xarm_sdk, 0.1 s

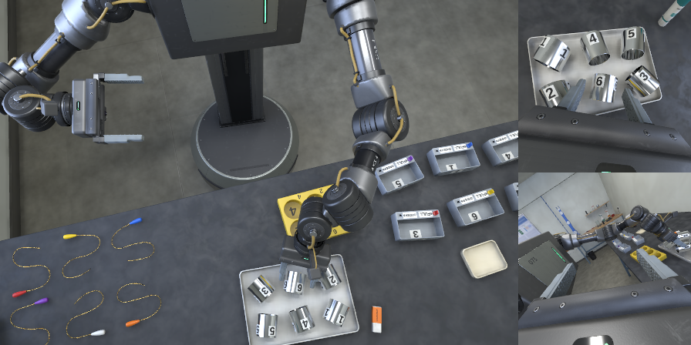R 360 -224 350, 11 99 -7, 96 -12 -26, 110. L 731 67 72, 53 -21 -82, -37 -93 0, 67. Camera 753 -25 988, -32 4 -95, 15 99 -1
right.set_servo_cartesian([359.9, -224.0, 350.1, -104.9, -74.3, 8.1])
right.set_gripper_position(850)
left.set_servo_cartesian([731.0, 66.6, 71.6, -180.0, -34.8, -21.7])
left.set_gripper_position(518)

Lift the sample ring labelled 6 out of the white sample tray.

right.set_servo_cartesian([359.8, -224.0, 350.3, -104.9, -74.3, 8.1])
left.set_servo_cartesian([737.3, 64.2, 45.9, -179.9, -35.0, -21.7])
